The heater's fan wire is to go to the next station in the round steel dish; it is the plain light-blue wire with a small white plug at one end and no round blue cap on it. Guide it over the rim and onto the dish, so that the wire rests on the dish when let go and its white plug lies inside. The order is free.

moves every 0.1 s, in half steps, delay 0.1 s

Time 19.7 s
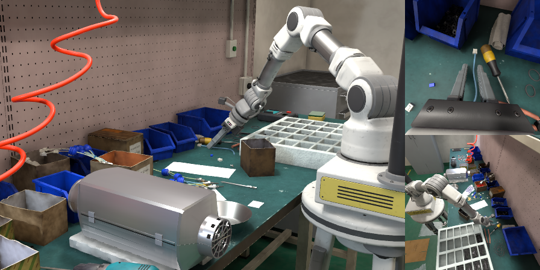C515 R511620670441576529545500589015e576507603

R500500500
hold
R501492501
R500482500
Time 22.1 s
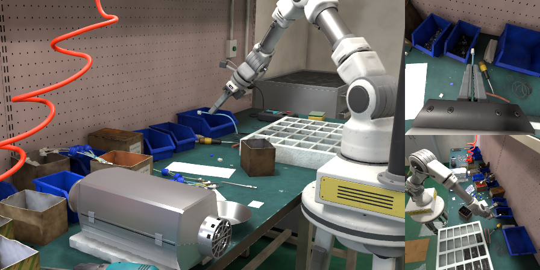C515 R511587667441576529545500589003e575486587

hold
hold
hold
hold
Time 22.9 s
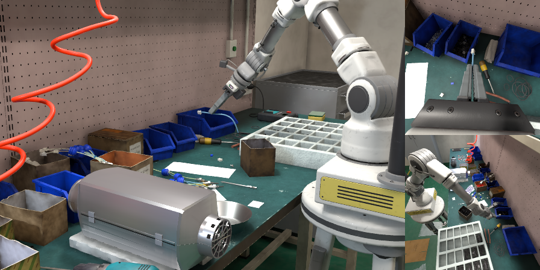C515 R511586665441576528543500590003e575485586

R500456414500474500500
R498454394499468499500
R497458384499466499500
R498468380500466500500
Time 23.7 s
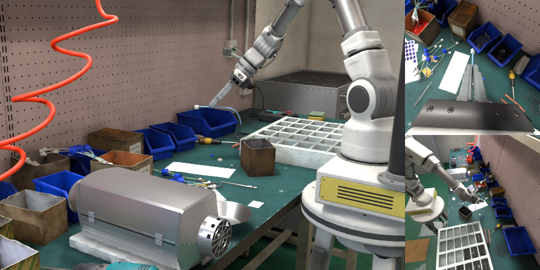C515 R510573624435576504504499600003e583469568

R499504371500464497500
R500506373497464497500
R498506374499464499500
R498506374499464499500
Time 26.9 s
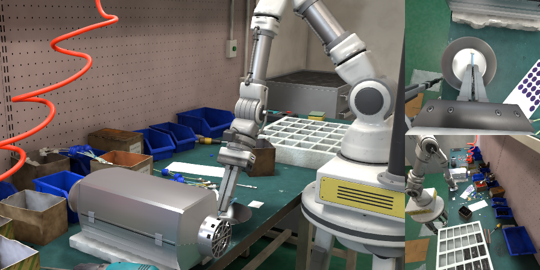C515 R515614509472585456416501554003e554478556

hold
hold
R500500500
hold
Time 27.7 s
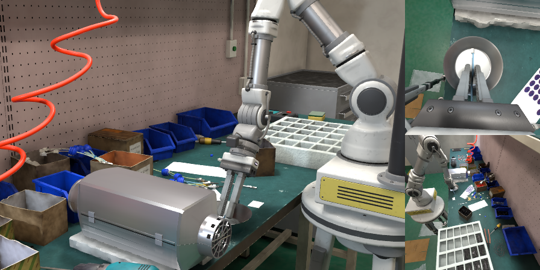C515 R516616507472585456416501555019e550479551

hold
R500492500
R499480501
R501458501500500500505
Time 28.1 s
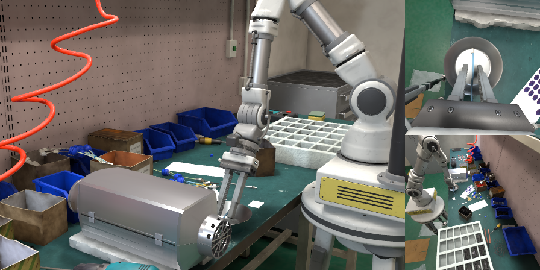C515 R516615507472585456416500554022e551479552

R503436503497500503500
R504416507494500505520
R507408513493500507500
R509406516490500507533
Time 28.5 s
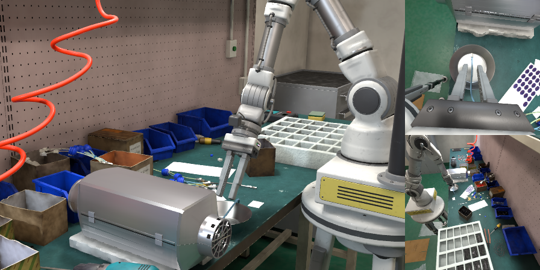C515 R517601508470584454416500555022e563472556

R511412515488500505500
R511424512488500505528
R508440509
R504462504494498503500
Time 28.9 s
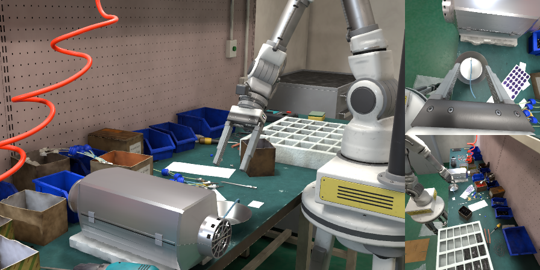C515 R519585511466579449416499555060e582462545

R500482503
hold
hold
hold
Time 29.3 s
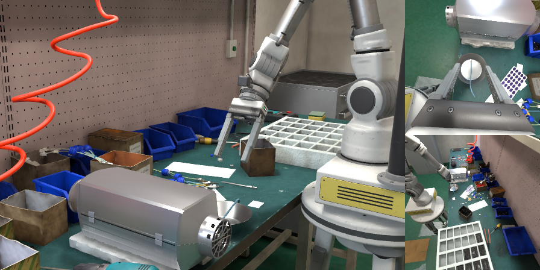C515 R519582512466578448416500554060e587460541

R500500500
hold
hold
hold
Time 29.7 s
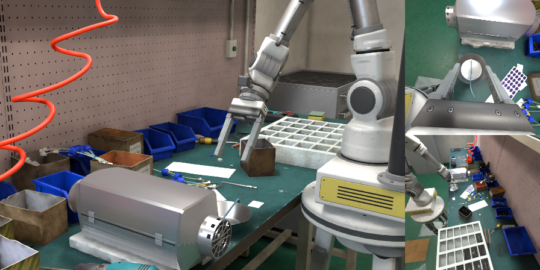C515 R519582512466578448416500554060e586460541

hold
hold
hold
hold
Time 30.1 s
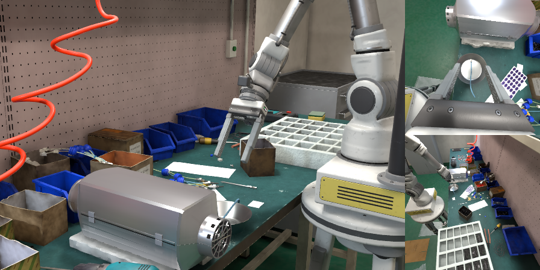C515 R519582512466578448416500554060e586460541

done
